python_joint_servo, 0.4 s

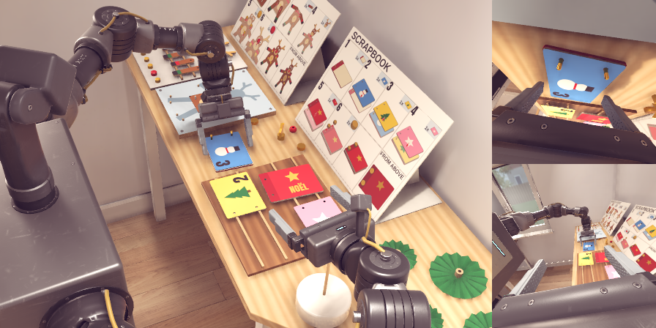R joints 59 42 -25 119 -60 26 -99, 461 -103 320, -3 98 -19, 100 4 3, 110. L joints 91 55 -107 72 -67 40 12, 534 404 24, -8 -57 -82, 99 -15 2, 110. Torso joints 627. Camera 60 -712 1078, 31 66 -68, 91 -42 1
right.servo_j([1.034, 0.728, -0.443, 2.074, -1.056, 0.458, -1.731])
right.gripper.move(0.110)
left.servo_j([1.594, 0.955, -1.872, 1.255, -1.172, 0.703, 0.207])
left.gripper.move(0.110)
torso.move(0.627)

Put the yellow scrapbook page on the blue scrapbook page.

left.servo_j([1.656, 0.983, -1.895, 1.372, -1.124, 0.699, -0.128])
